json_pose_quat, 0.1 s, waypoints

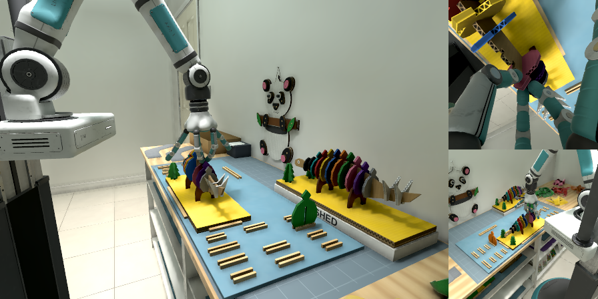R 461 100 169, 5 -1 -100, 29 -96 3, 15, tips 0 -15 147, 108 -35 133, 9 12 147, -9 12 147, -107 -34 135. Base. Camera 434 -670 371, 12 97 -22, 99 -13 -1
{"arm": {"position": [0.461, 0.100, 0.169], "rotation": [0.009, 0.989, 0.147, 0.026], "gripper": 0.015, "thumb": [0.000, -0.015, 0.147], "index": [0.108, -0.035, 0.133], "middle": [0.009, 0.012, 0.147], "ring": [-0.009, 0.012, 0.147], "little": [-0.107, -0.034, 0.135]}, "base": [0.000, 0.000, 0.000]}

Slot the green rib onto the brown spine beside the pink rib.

{"arm": {"position": [0.463, 0.098, 0.187], "rotation": [0.004, 0.989, 0.146, 0.029], "thumb": [0.000, -0.016, 0.146], "index": [0.112, -0.036, 0.130], "ring": [-0.010, 0.013, 0.147], "little": [-0.113, -0.037, 0.129]}}
